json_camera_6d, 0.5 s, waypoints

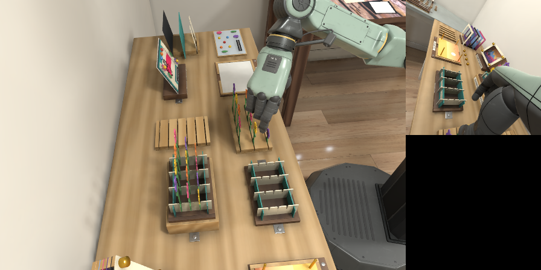R 164 -43 705, 3 70 71, -49 63 -60, 38, tips 20 16 149, 20 93 150, 7 52 89, -13 48 79. Base. Camera 658, -6 -66 -75
{"arm": {"position": [0.164, -0.043, 0.705], "rotation": [0.873, 0.326, -0.363, -0.486, 0.632, -0.603], "gripper": 0.038, "thumb": [0.020, 0.016, 0.149], "index": [0.020, 0.093, 0.150], "middle": [0.007, 0.052, 0.089], "ring": [-0.013, 0.048, 0.079]}, "base": [0.000, 0.000, 0.000]}

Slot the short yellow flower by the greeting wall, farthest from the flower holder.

{"arm": {"position": [0.166, -0.076, 0.739], "rotation": [0.632, 0.560, -0.535, -0.775, 0.449, -0.445], "gripper": 0.012, "thumb": [0.020, 0.034, 0.149], "index": [0.020, 0.076, 0.150], "middle": [0.007, 0.052, 0.089], "ring": [-0.013, 0.048, 0.080]}, "base": [0.000, 0.000, 0.000]}
